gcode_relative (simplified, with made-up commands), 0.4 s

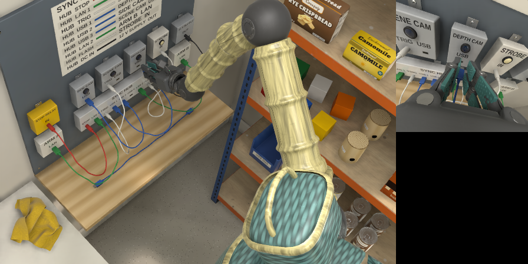R 831 -425 317, 89 -11 -45, -12 -99 1, 16. Base. Camera 41 466 1696, 30 -48 -82, -76 -65 11

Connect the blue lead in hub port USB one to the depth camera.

G91 G1 X6.9 Y1.7 Z2.8 A0.4 B-0.1 C2.2 S0.0
